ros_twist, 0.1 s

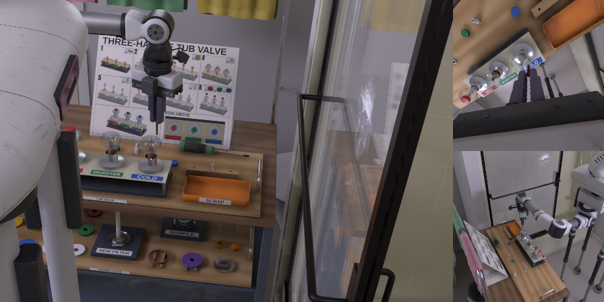R 559 -310 1058, -1 1 -100, -50 -87 0, 8. Base. Camera -644 -339 1700, 85 -10 -52, -8 -99 7

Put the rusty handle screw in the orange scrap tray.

twist: {linear: {x: -0.045, y: -0.213, z: -0.040}, angular: {x: 0.00, y: 0.00, z: 0.00}}
gripper: {position: 0.005}
cmd_vel: {linear: {x: 0.000, y: 0.000}, angular: {z: 0.00}}
